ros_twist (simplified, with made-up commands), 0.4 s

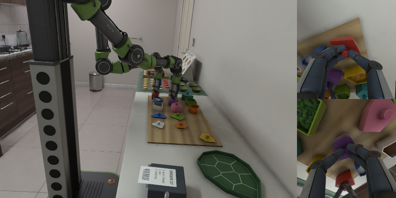R 559 233 914, -6 -9 -99, -60 -79 11, 6, tips 0 -13 145, 12 10 146, -12 11 147. L 447 347 908, -3 -8 -100, 42 90 -9, 3, tips 0 11 144, 12 -10 146, -12 -9 146. Base. Camera 364 -1033 1353, 2 94 -35, 100 0 6

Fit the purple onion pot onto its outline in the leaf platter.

right_twist: {linear: {x: 0.002, y: -0.006, z: 0.033}, angular: {x: 0.00, y: 0.00, z: 0.00}}
right_gripper: {position: 0.000}
right_thumb: {thumb_x: 0.000, thumb_y: 0.000, thumb_z: 0.000}
right_index: {index_x: 0.000, index_y: 0.000, index_z: 0.000}
right_middle: {middle_x: 0.000, middle_y: 0.000, middle_z: 0.000}
left_twist: {linear: {x: -0.001, y: -0.001, z: 0.008}, angular: {x: 0.00, y: 0.00, z: 0.00}}
left_gripper: {position: 0.000}
left_thumb: {thumb_x: 0.000, thumb_y: 0.015, thumb_z: 0.005}
left_index: {index_x: 0.000, index_y: -0.017, index_z: 0.007}
left_middle: {middle_x: 0.000, middle_y: -0.013, middle_z: 0.005}
cmd_vel: {linear: {x: 0.000, y: 0.000}, angular: {z: 0.000}}
